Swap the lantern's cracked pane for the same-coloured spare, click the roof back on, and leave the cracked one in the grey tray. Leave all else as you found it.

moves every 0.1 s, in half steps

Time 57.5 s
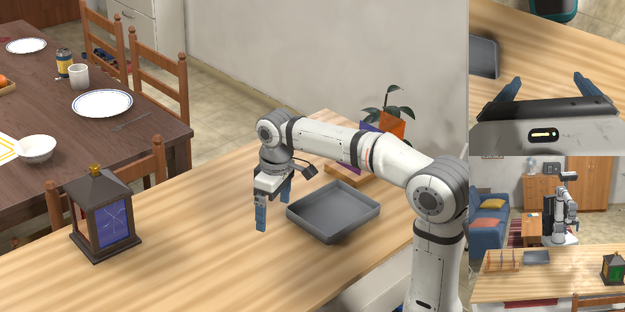C533 R519724529500600500449500414110e586659465

hold
R500498500
R500490500e500492500
R500482500e500482500
R500472500e500470500
R500464500e500462500
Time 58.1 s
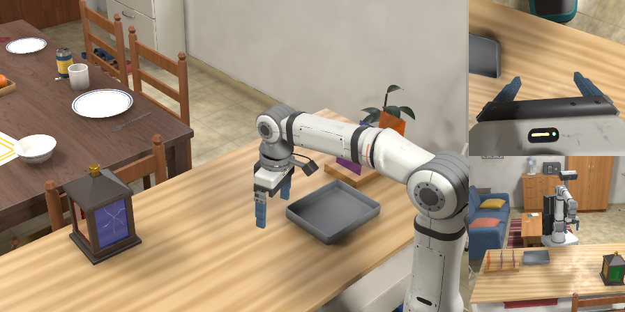C533 R519721529500600500449500414110e586655465

R500456500e500456500
R500448500e500454500
R500444500e500454500
R500446500e500454500
R500454500e500454500
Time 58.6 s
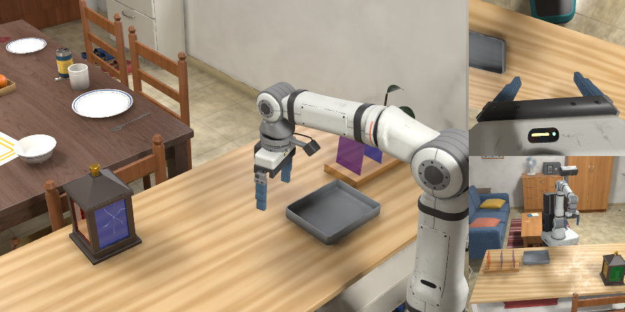C533 R519708529500600500449500414110e586644465

R500454500e500454500
R500456500e500454500
R500454500e500454500
R500456500e500454500
R500452500e500454500
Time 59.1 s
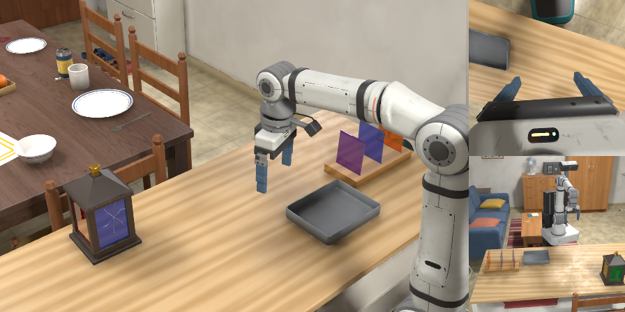C533 R519696529500600500449500414110e586632465

R500456500e500454500
R500454500e500454500
R500454500e500454500
R500454500e500454500
R502454499e500454500
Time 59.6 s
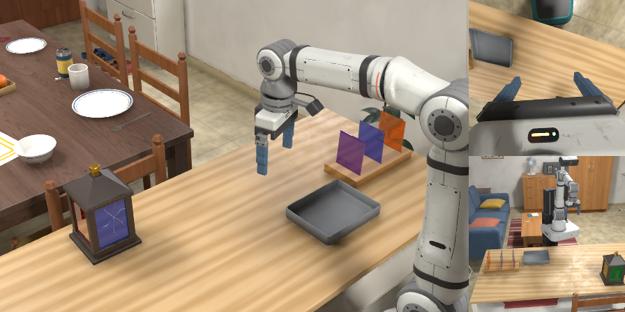C533 R519685529500600500449500414110e586621465

R502454499e500454500
R500454500e500454500
R500454500e500454500
R500456500e500454500
R500454500e500454500
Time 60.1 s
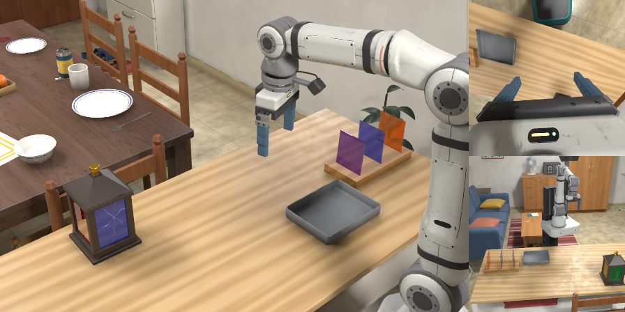C533 R519673529500600500449500414110e586609465

R500454500e500454500
R500452500e500454500
R500454500e500454500
R500454500e500454500
R500458500e500454500
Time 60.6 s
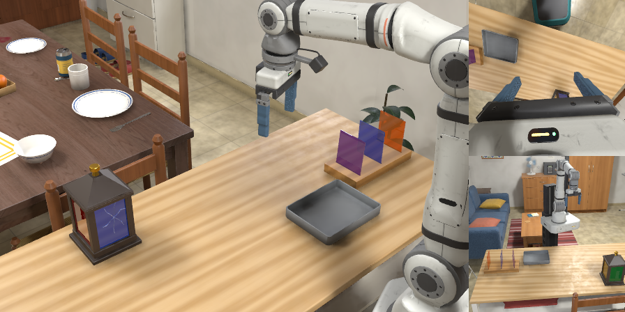C533 R519661529500600500449500414110e586597465

R500462500e500454500
R500472500e500460500
R500480500e500474500
hold
hold
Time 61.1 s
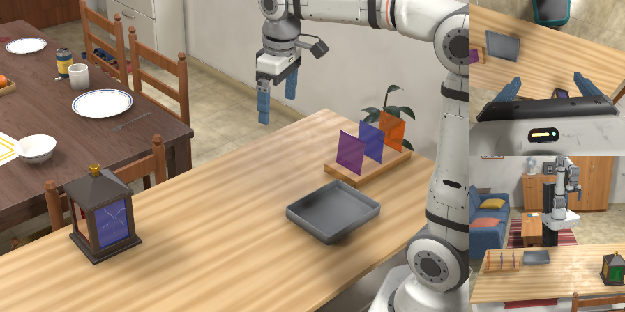C533 R519655529500600500449500414110e586589465

hold
hold
hold
B501500493
B504500479
R501500502 B508500458
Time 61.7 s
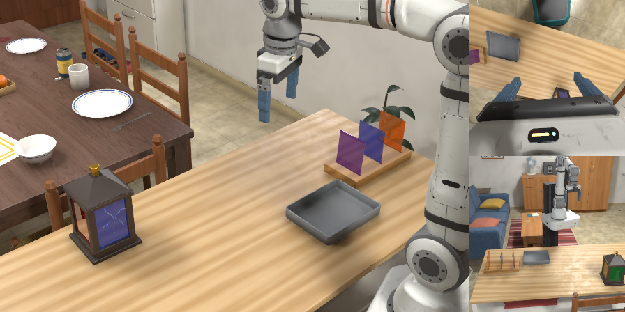C533 R520655530500600500448500415110e585589465

R500500504 B511500438
B513499421
B515499409
R503500501 B515498406
B512499412
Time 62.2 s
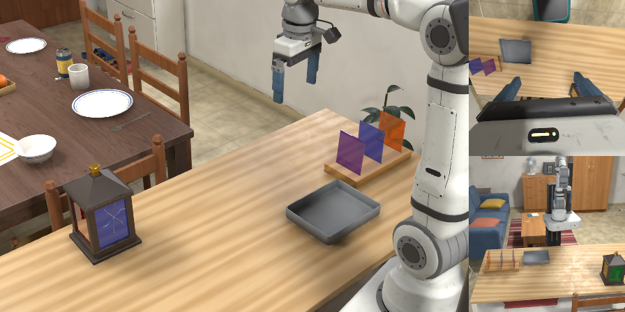C533 R532655551500600500432500427110e583589473

B509499423
R501496494 B508496445
hold
R498500501
hold
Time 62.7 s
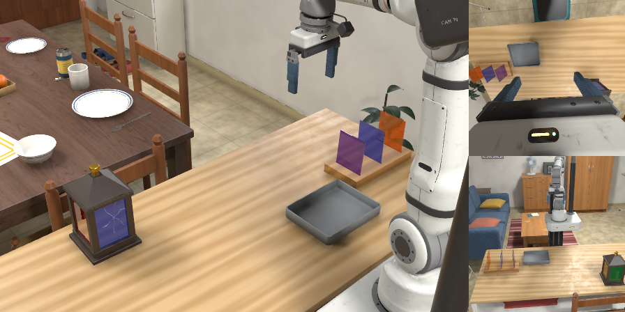C533 R540655558500600500424500435110e582589476

R499498494
hold
hold
hold
R502498499
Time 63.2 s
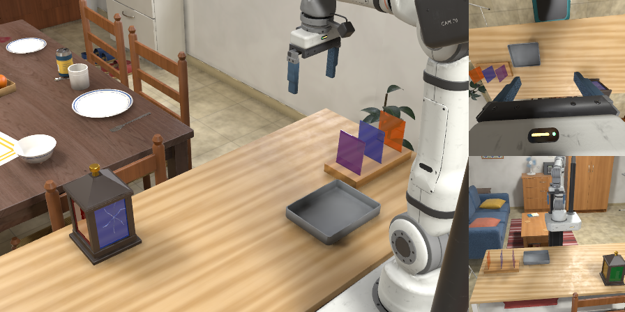C533 R540655558500600500424500435110e582589476

hold
hold
R496502500500502500460 B500500500
R478508499498512501460
R452520502495526503460
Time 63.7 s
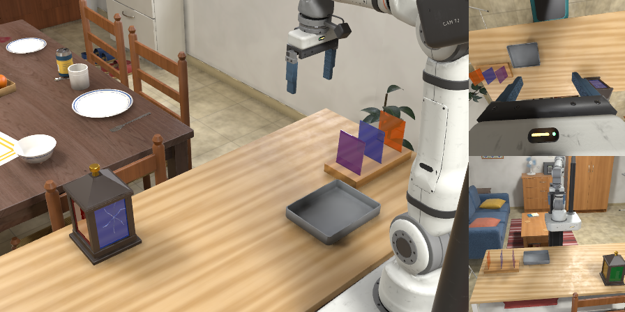C533 R538656558500600499420499440098e582589477

R418534504492542505460
R391546507487556506460
R376552505485564507464
R371552505486568509500
R371552505488568510500
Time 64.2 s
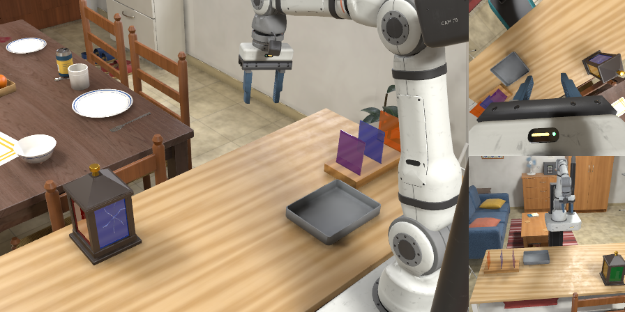C533 R509668559492599491401491487053e570593491

R371552505486568511500
R370554508485568510500
R369554509486568509500
R369552509486568509500
R368552507488570510500
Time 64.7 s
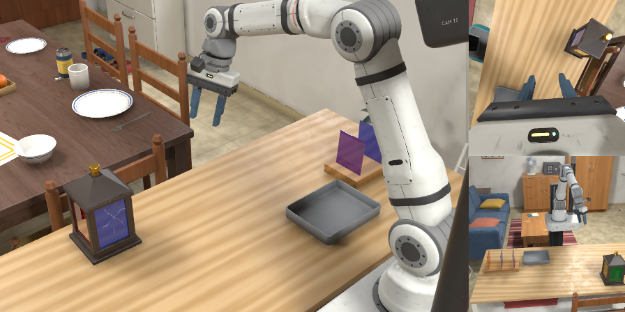C533 R476681561478597488412486546048e553601503

R369552509486570511500
R370552511488568510500
R370552511486568509500
R370552511486568509500
R370552511488570510500
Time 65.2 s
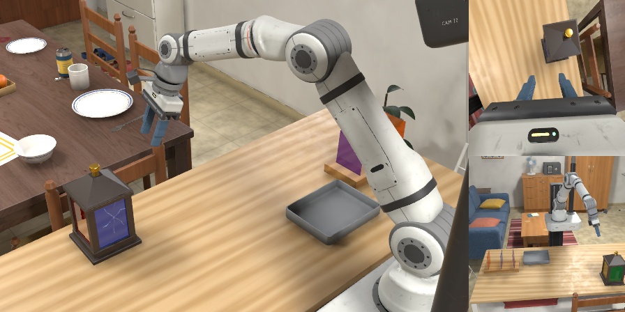C533 R443695564466594493455490589048e535614511

R371552513488570510500
R374550513488568510500
R380548512488564510500
R403540511491552508500
R432528508494538506500
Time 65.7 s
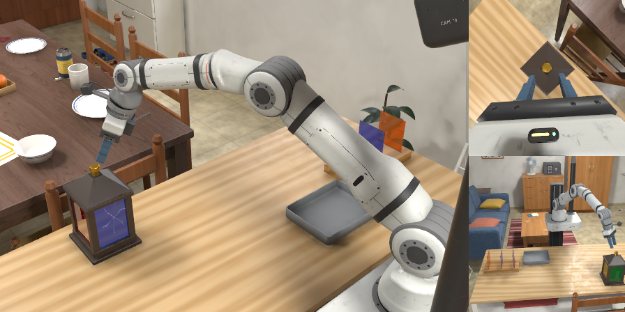C533 R415707567459591504507499600048e516634515

R465512505498520504500
R488502503
hold
R500498500
R500502500500500500494
R503512498
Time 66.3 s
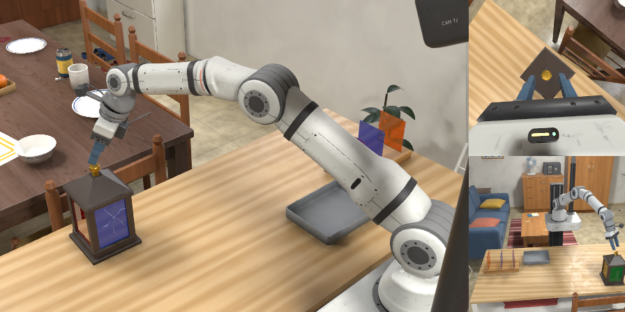C533 R412708567458591505513500599048e513638515

R505524497
R498534497
R487538499501500502500
R482538502
R485532502
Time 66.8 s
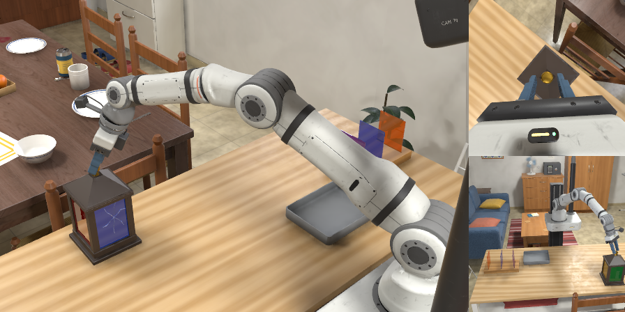C533 R410716567458591506513500599042e511642516

R491518501
R497508499
hold
R500498500500500500460
R500500500500500500460
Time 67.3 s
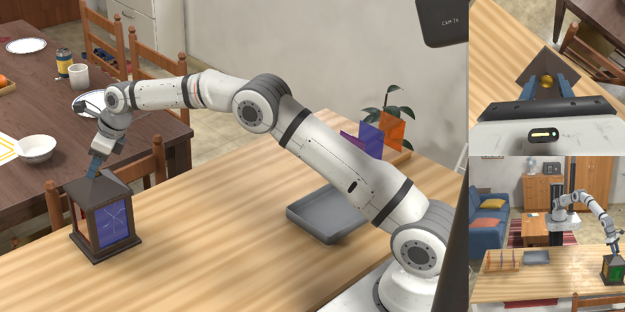C533 R409718567458591506513500599040e510644516

R500500500500500500460
R502500499500500500465
hold
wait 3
R500490500
R502480499
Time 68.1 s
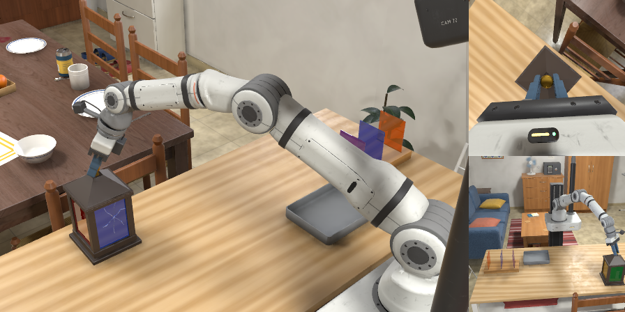C533 R409718567458591506513500599025e510644516

R502468499
R506464499
R529470501
R553476502
R564482500
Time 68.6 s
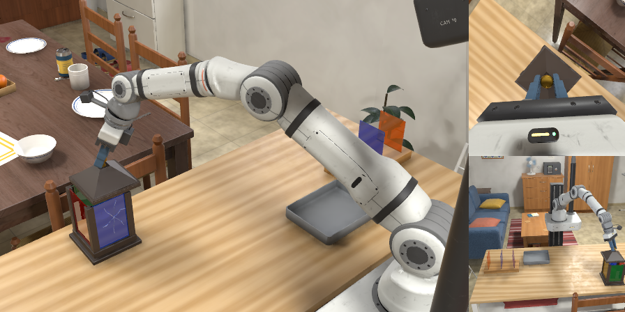C533 R416711567458590506513500599025e515636515

R557490500
R532500499
hold
hold
hold
R521498511
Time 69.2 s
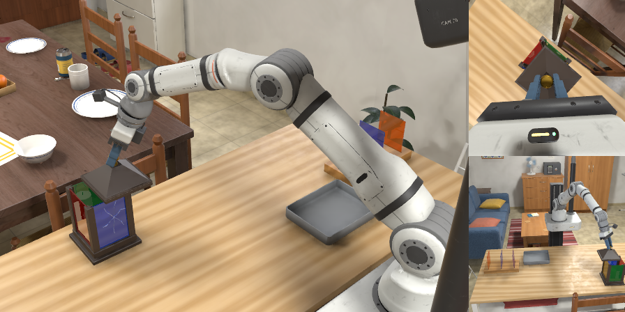C533 R421711567458591506513500599025e519630514

R545498523
R578496541
R600496551
R614498558
R617506559
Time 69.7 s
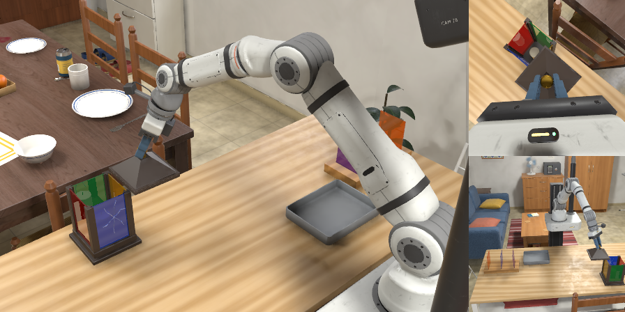C533 R441711577458590506513500599025e530622518

R600538551
R578574538
R544608522
R517622508
R502632499
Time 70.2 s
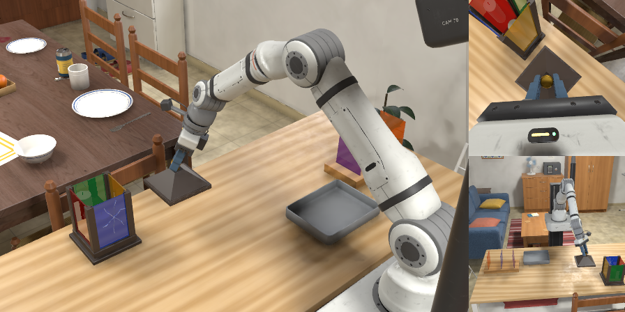C533 R457731586458591505513500599025e534626526

R501628497
R501610497
R502584499
R502556499
R502538499500500500517
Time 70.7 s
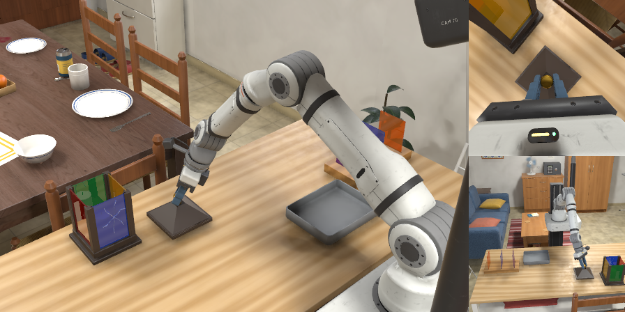C533 R457757586458591505513500599025e527639533

R500518500
hold
hold
hold
hold
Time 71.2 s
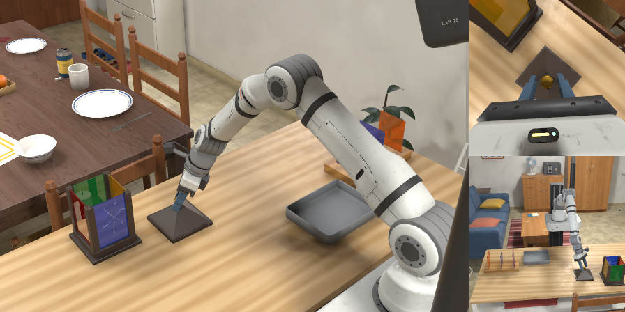C533 R457759586458591506513500599042e527641534

R500476500
R500450500
R500416500
R501396497
R494378494
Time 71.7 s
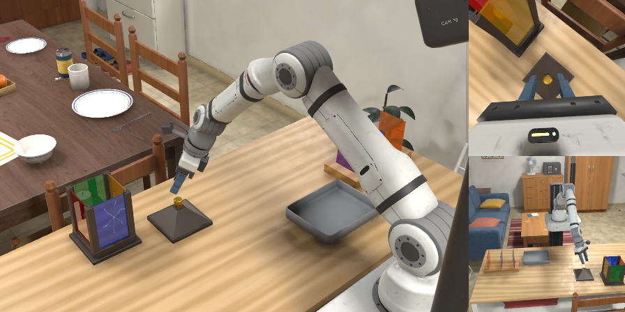C533 R457741586458591506513500599042e530632530

R482376486500496500484
R452392464500474500500
R424420444500450500500
R403460428499440498500
R397492423497440499500
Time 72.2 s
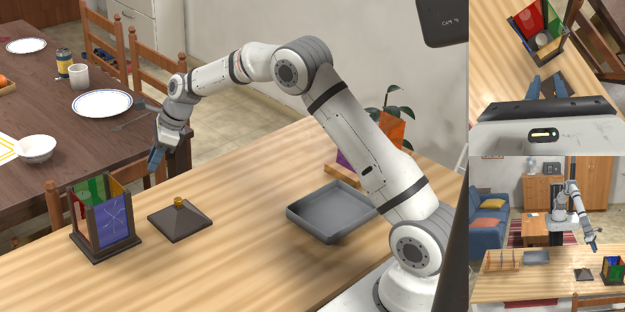C533 R441721573459591492480500598026e529627522

R399518422498438501500
R407530426499436503500
R428532441501446502500
R450524458500462500500
R475512478498482501500
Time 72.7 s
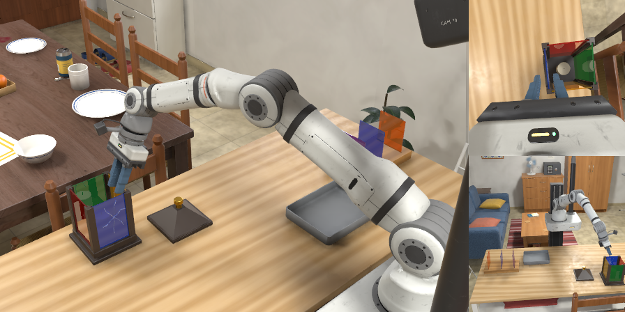C533 R422727558467591475440500580026e514644522

R490504492498494501500
hold
hold
R501520502500500500492
R502540503
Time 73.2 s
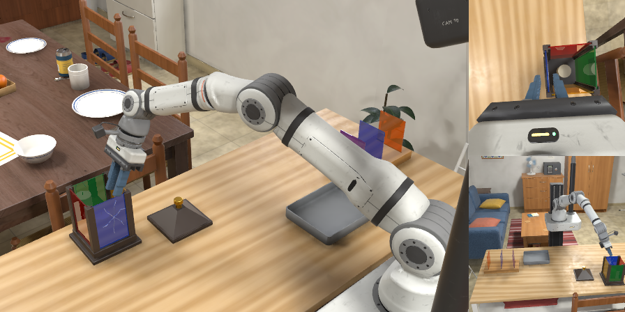C533 R422730558467591474439500579021e513646522

R502552503
R501548502
R502530499
hold
hold
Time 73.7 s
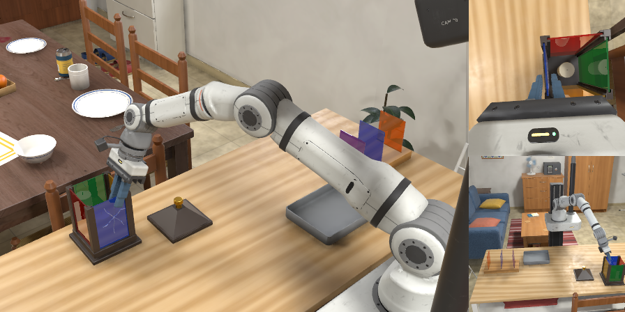C533 R422738558467591474439500579018e511651523

R500498500501500502482
hold
hold
hold
hold
hold
